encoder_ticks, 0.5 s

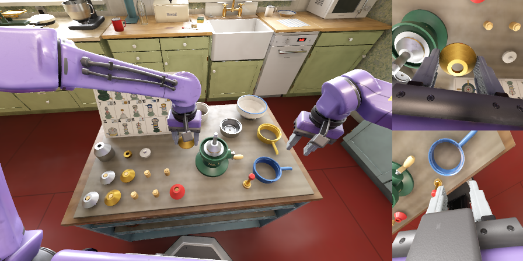R joints 156 64 33 119 83 101 -150, 422 -302 234, 0 0 -100, -36 -93 0, 40. L joints 147 10 41 105 -15 -69 71, 445 57 213, 0 0 -100, 0 100 0, 57. Torso joints 659. Base. Camera 127 5 641, 65 4 -76, 6 -100 0
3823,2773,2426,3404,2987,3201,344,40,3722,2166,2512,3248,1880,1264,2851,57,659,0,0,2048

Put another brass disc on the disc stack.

3822,2773,2426,3405,2987,3200,345,40,3589,2037,2638,2987,1913,1111,2697,47,660,0,0,2048
